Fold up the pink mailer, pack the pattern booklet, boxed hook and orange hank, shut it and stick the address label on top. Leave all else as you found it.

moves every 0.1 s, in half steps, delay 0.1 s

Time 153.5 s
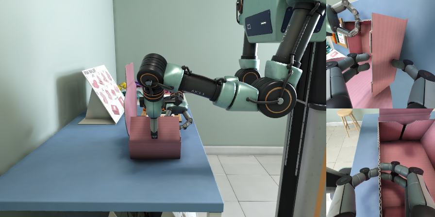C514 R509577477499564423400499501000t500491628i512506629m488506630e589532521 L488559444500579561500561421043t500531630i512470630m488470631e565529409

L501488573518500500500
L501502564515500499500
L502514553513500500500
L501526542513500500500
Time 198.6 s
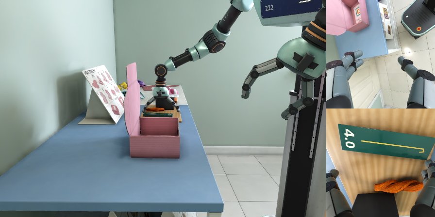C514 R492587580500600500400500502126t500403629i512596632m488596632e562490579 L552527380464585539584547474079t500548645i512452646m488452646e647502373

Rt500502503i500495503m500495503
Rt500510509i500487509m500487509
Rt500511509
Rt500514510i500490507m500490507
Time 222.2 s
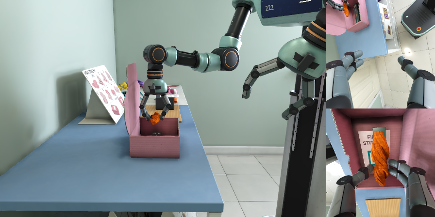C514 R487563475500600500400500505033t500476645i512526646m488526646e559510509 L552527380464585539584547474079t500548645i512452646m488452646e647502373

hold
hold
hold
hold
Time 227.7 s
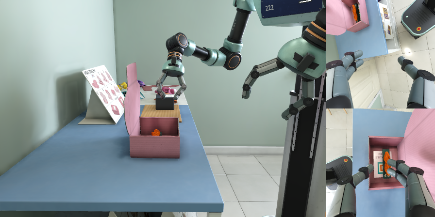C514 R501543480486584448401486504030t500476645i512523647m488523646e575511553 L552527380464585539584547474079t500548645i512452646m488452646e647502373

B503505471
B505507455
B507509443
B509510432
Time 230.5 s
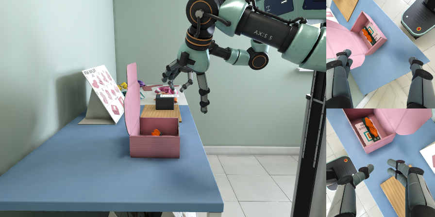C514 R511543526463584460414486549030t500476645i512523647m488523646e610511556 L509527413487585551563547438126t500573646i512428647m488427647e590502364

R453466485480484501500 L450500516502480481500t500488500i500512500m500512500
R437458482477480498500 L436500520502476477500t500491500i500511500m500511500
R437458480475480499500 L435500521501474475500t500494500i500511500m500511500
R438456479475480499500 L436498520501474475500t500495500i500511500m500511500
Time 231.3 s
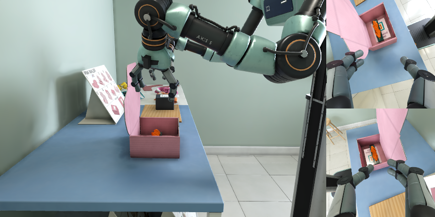C514 R488526517479565427404499527030t500476646i512523647m488523646e578506553 L485528421499586552591523465078t500552646i512457647m488457647e561503388

R437458480475480499500 L436500520501474475500t500491500i500512500m500512500
R440458478476482501500 L438500519500476478500t500491500i500512500m500512500
R443458479478482500500 L440498519500476478500t500492500i500512500m500512500
R447460479478482500500 L445498516501476479500t500490500i500506500m500505500
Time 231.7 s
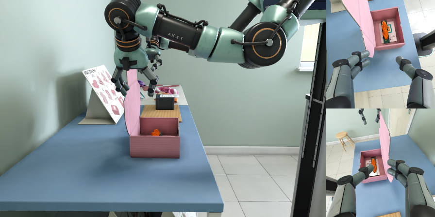C514 R476519513489553416401503515030t500476646i512523647m488523646e563499550 L473528425504585552598508480056t500543646i512469647m488469647e551498394

R450460480479484502500 L447496515501476479500t500488500i500506500m500506500
R466474486487490500500 L464498509500484487500t500488500
Lt500497499i500503499m500503499
Lt500489496i500510497m500510497
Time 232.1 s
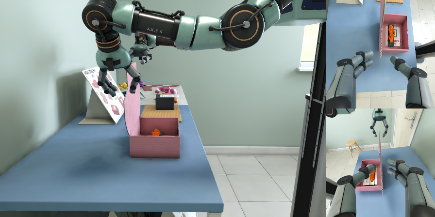C514 R467513510498542409400505505030t500476646i512523647m488523646e548486547 L463528428508584554600495493036t500530646i512476647m488476647e539487399

R509496500501500502500 L506496499501500502500t500497500i500501500m500501500
Lt500489498i500507499m500507499
Lt500502501i500496501m500496501
R500500500 Lt500501501
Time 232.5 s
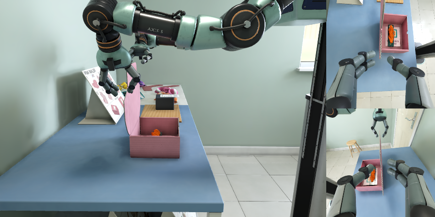C514 R468512510498542409400504504030t500476646i512523647m488523646e547486546 L464528428507584554600496493023t500522644i512482646m488481646e539487399

hold
Lt500500501
L505496502
L505496502
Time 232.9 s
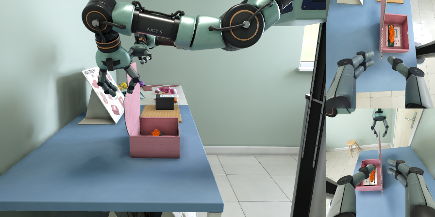C514 R467513510498542409400504505030t500476646i512523647m488523646e547486546 L464528428507584554600496493030t500524646i512478646m488477646e539487399

hold
hold
R503506483 L503498501500498500500
R501514466 L504498500500496500500
R501520453500498500500 L506498499
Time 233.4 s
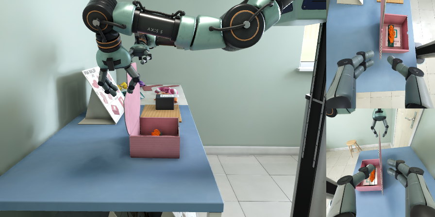C514 R467514508498542409400504505030t500476646i512523647m488523646e547486545 L464528428507584554600496494029t500524646i512477646m488477646e540488399

R500518455 L508498498501496502500
R500516455 L509498500500496500500
R502516459 L507498501500496500500
R503510474
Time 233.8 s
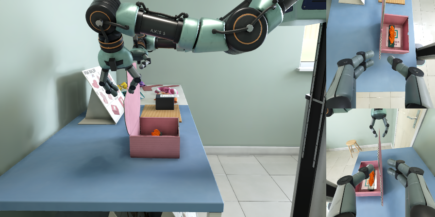C514 R467517500499542409400504504030t500476646i512523647m488523646e547487541 L465528428505584554600496497029t500524646i512477646m488477646e541489398

hold
hold
Rt500504500i500496500m500497500
Rt500505500i500495500m500496500
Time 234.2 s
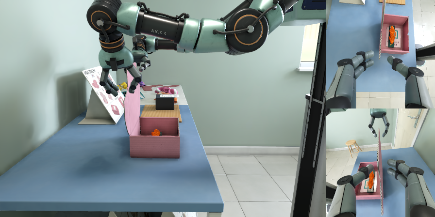C514 R467519497498542409400504504029t500477646i512522647m488523646e547488539 L465528428505584554600496497029t500524646i512477646m488477646e541490398

Rt500505500i500495500m500496500
Rt500505500i500495500m500496500
Rt500505500i500495500m500496500
Rt500505500i500495500m500496500
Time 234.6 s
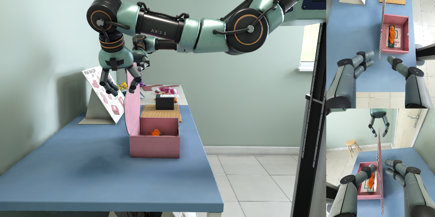C514 R467519497498542409400504504018t500482646i512517647m488518646e547488539 L465528428505584555600496497029t500524646i512477646m488477646e541490398

Rt500505500i500495500m500496500
Rt500505500i500495500m500496500
R504498498t500505500i500495500m500496500
Rt500505500i500495500m500496500
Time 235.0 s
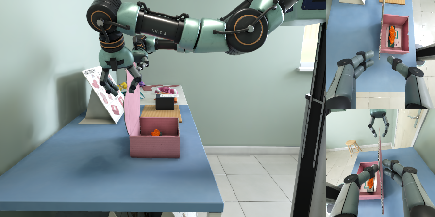C514 R467519497498542409400504504007t500488646i512511647m488514646e547488539 L465528428505584554600496497029t500524646i512477646m488477646e541490398

Rt500505500i500495500m500496500
Rt500501500i500495500m500496500
Ri500499499m500496500
Ri500500499m500496500
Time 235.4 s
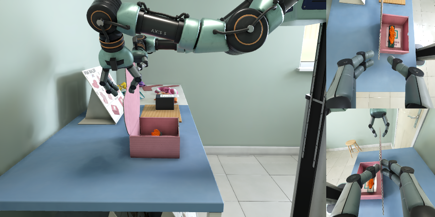C514 R467519497498542409400504504001t500491646i512508648m488509646e547488539 L465528428505584554600496497029t500524646i512477646m488477646e541490398

Rt500500499m500495500
Rt500509496i500492497m500496498
Rt500518492i500486495m500490495
Rt500523488i500482492m500486492
R504496500499500503500
R509498500501500515500
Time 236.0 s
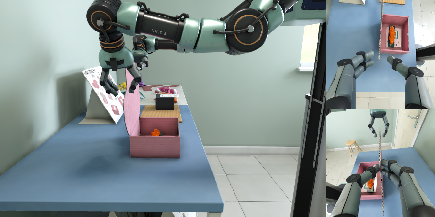C514 R467519496498542409400504504000t500492645i512507647m488507646e547488539 L465528428505584555600496497029t500524646i512477646m488477646e541490398

R516498501502500530500m500486493
R521498501502500539500
R521500501502498539500
R520502499502498539500
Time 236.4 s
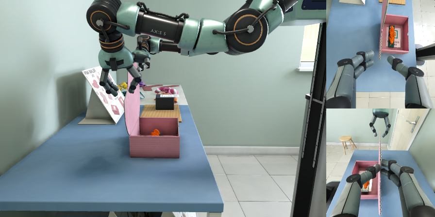C514 R469519496489542410401483504000t500492645i512507647m488506646e556496539 L465528428505584555600496497029t500524646i512477646m488477646e541490398

R518504500500500540500i500481491
R518506500500500540500 L502498499
R518508500502500539500t500520489i500479490m500489494
R518510500502500539500
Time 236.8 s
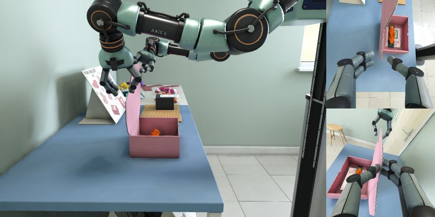C514 R472519496479538410410457503000t500493645i512509647m488505646e565503540 L465528428505584555600496497029t500524646i512477646m488477646e541490398

R515512499503500541500
R513514500503500538500i500477488
R513518500504500540500
R513520500502500539500
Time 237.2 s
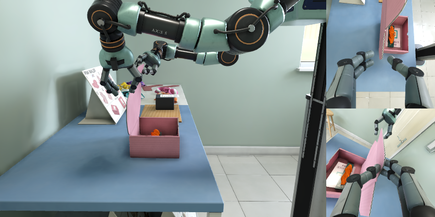C514 R475520496469531410425434503000t500493645i512511648m488505645e573507541 L465528428505584555600496497029t500524646i512477646m488477646e541489398

R512522501503500541500
R512522501504500540500
R509522500503500538500
R509522500503500538500t500518490i500476488
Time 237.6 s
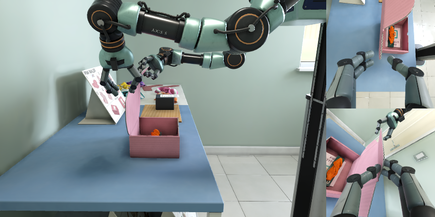C514 R477523496461522411447415502000t500494645i512510647m488506646e579510541 L465528428505584555600496497029t500524646i512477646m488477646e541489398

R509522500502500539500
R507522501502500539500
R507522501502500539500
R505522502503500538500
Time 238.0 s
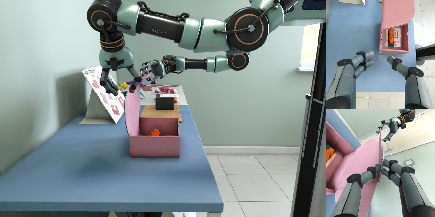C514 R478526496456511411472404501000t500494645i512509647m488507646e583511540 L465528428505584555600496497029t500524646i512477646m488477646e541489398

R504522500503500538500
R503520501502500539500
R503520501502500539500
R500518500502500539500
